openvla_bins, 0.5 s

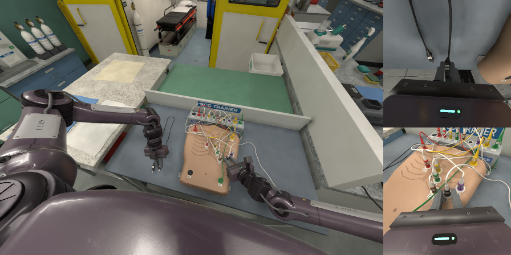R 189 166 656, -27 -28 92, 94 -27 20, 22. L -172 203 684, 5 89 45, 98 5 -20, 12. Base. Camera 717, 0 -60 -80

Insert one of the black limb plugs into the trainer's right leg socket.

141 129 92 87 138 126 50 140 112 98 173 185 135 0 128 128 128
